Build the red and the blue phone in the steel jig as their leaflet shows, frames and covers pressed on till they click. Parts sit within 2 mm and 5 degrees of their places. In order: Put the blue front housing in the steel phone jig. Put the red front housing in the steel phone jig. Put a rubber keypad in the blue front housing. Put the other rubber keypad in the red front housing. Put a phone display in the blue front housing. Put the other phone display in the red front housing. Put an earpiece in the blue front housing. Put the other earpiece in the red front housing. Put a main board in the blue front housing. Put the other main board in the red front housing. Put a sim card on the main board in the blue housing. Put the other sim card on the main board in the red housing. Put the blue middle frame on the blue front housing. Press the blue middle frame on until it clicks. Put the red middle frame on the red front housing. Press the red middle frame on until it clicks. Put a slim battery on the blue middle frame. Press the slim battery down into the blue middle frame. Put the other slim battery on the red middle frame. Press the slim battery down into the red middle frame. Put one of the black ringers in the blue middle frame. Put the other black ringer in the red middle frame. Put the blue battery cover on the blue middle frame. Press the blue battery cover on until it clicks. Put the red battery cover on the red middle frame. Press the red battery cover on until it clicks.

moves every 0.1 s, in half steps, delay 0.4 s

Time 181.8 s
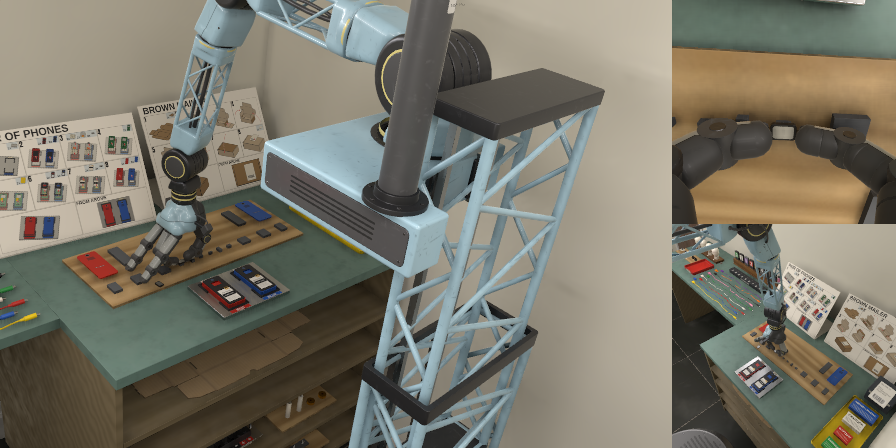C528 R433746634499600500430499428014t500481657i530625657m500518660r470625657e465567615

Rt500501500i500497502m500498499r500495504
Ri500496503r500496503
Rr500498502
Ri500497503
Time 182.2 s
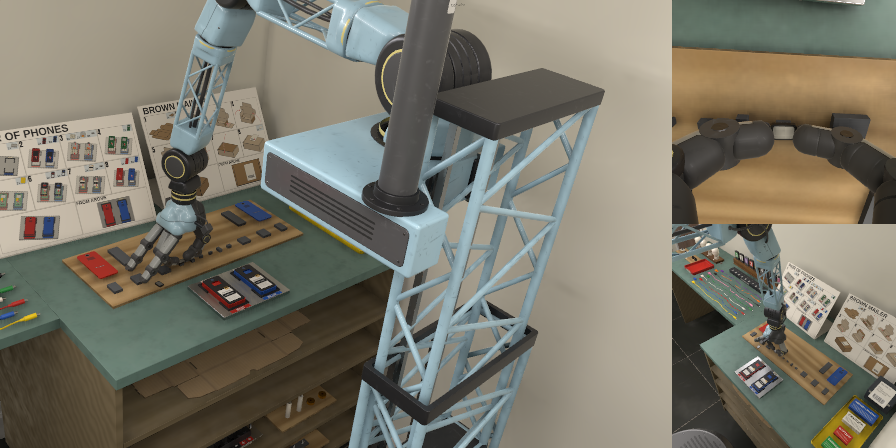C528 R433746634499600500430499428013t500480657i530623658m500516660r470624658e465567615

Rr500498501
R500492500
R500480500
R510466498499502502500
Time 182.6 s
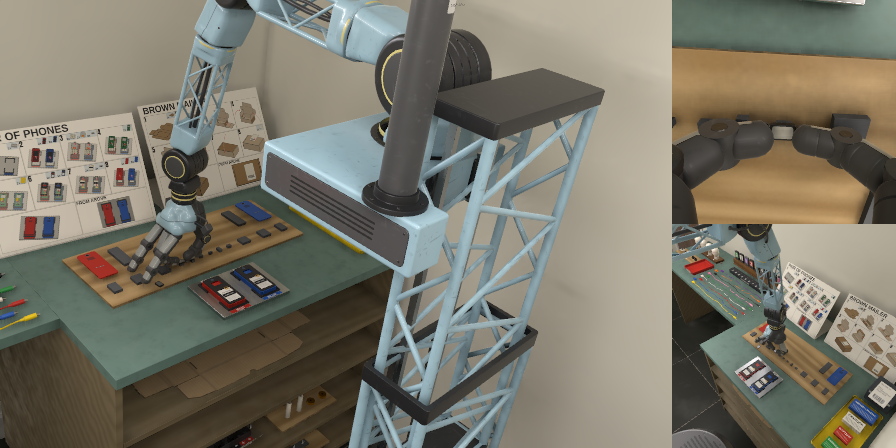C528 R433746634499600500430499428013t500480658i530619661m500516660r470619661e465567615

R526456497
R553454493
R580460489499502502500
R602472484497502501500
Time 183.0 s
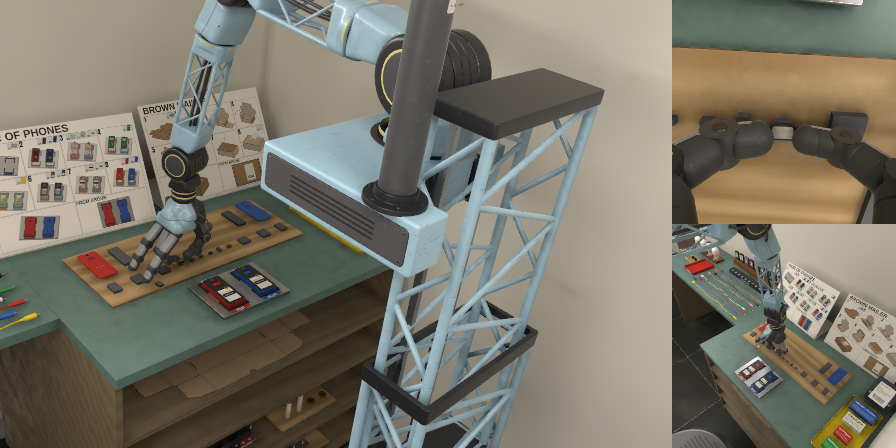C528 R433743634499600500430499428013t500480658i530618662m500516660r470617662e466563616

R611486484497502501500
R609500484497502501500
R609514484497502501500
R594524487497502501500
